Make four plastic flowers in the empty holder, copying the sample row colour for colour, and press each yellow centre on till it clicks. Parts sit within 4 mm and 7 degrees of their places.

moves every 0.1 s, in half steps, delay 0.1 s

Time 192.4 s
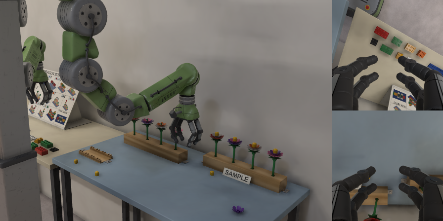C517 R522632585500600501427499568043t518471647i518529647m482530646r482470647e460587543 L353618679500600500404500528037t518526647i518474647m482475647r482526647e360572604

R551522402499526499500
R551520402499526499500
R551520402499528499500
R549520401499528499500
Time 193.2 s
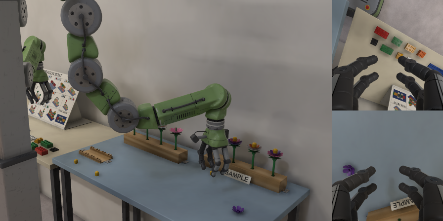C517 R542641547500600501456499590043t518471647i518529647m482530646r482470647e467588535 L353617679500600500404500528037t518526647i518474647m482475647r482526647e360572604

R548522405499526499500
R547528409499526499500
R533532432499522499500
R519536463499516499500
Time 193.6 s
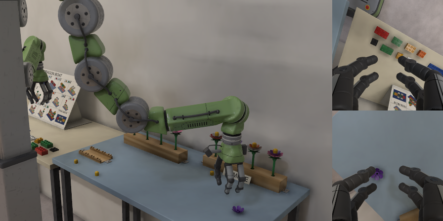C517 R553646528500600500474500597043t518471647i518529647m482529646r482470647e476586530 L353617679500600500404500528037t518526647i518474647m482475647r482526647e360572604

R504528487499508499500
R499512499
hold
hold
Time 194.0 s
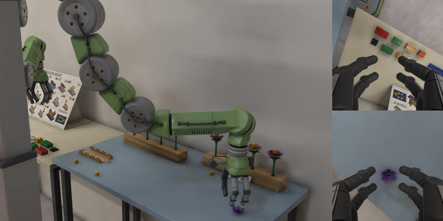C517 R556652523500600500482500598043t518471647i518529647m482529646r482470647e479585528 L354617679500600500404500528037t518526647i518474647m482475647r482526647e360572604

hold
hold
hold
R496498502
hold
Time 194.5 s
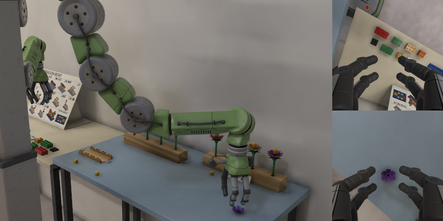C517 R555652523500600500481500598043t518471647i518529647m482529646r482470647e478585528 L353617679500600500404500528037t518526647i518474647m482475647r482526647e360572604

hold
hold
R497518500500502500500
R499534501
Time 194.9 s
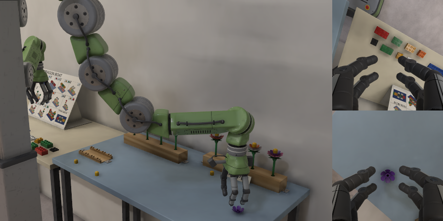C517 R555652523500600500482500598043t518471647i518529647m482529646r482470647e478585528 L353617679500600500404500528037t518526647i518474647m482475647r482526647e360572604

R499540501503502500500
R499534499501502499500
R496528499
R497522500
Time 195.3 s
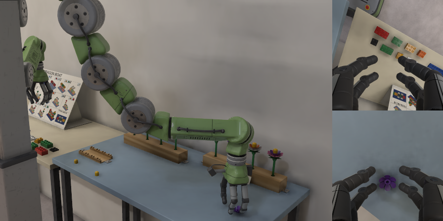C517 R555660523500600500483500599043t518471647i518529647m482529646r482470647e479586528 L354617679500600500404500528037t518526647i518474647m482475647r482526647e360572604

R499512501
R497504500
hold
hold
R497500497t500506500i500494500m500495500r500506500
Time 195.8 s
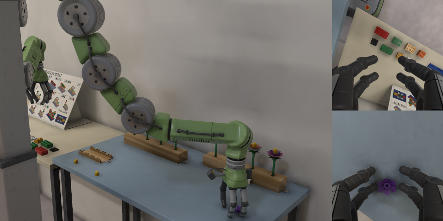C517 R555662523500600500483500599043t518471647i518529647m482529646r482470647e479586528 L353617679500600500404500528037t518526647i518474647m482475647r482526647e360572604

Rt500510500i500490500m500490500r500511500
R497500497t500503499i500495499m500495499r500505499
R499500499t500501500i500499500m500499500r500501500
Rt500503500i500497500
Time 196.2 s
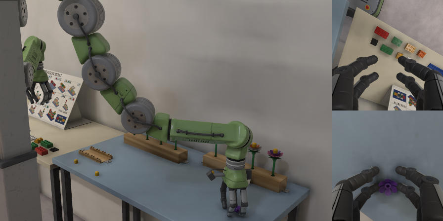C517 R555663523500600500483500599029t518477646i518522646m482525646r482475647e479586528 L353617679500600500404500528037t518526647i518474647m482475647r482526647e360572604

Rt500505499i500495499m500494499r500506499
Rt500505499i500493499m500493499r500508499
R499498499t500503499i500495498m500493498r500508498
R499496499
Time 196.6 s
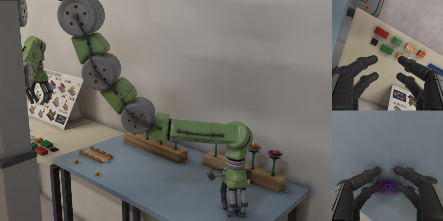C517 R555663523500600500483500599020t518482646i518517645m482524646r482477647e479586528 L353617679500600500404500528037t518526647i518474647m482475647r482526647e360572604

R497490500500498500500
R496466507500494500500i500499500m500493499
R491444519500486500500
R479438546500478500500
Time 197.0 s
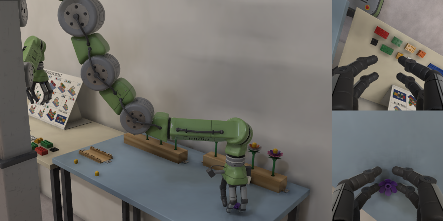C517 R555658524500600500480500598017t518482645i518516645m482524646r482477646e478586528 L354617679500600500404500528037t518526647i518474647m482475647r482526647e360572604

R464448573500474500500
R457456589500470500500
R456462593501470501500
R458464595500470503500
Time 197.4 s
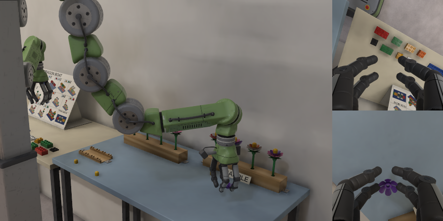C517 R548648539501600500462500592017t518482645i518515645m482524647r482477646e471588532 L353617679500600500404500528037t518526647i518474647m482475647r482526647e360572604

R458464595500470503500
R456464593501470501500
R458466592501470501500
R458464592500470500500
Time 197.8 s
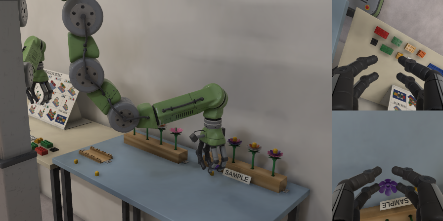C517 R539641559500600500443500582017t518482645i518515645m482524647r482477646e466588537 L353617679500600500404500528037t518526647i518474647m482475647r482526647e360572604

R456464593500470500500
R456464593501470501500
R459464593501470501500
R458464592501470501500
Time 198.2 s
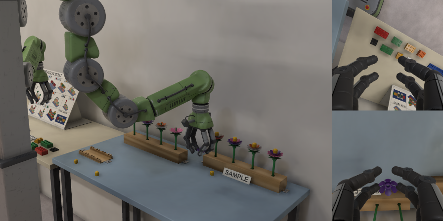C517 R530633579501600499426501568017t518482645i518515645m482524647r482477646e463587543 L353617679500600500404500528037t518526647i518474647m482475647r482526647e360572604

R458464592501470501500
R458462592501470501500
R458462592501470501500
R458464592501470501500
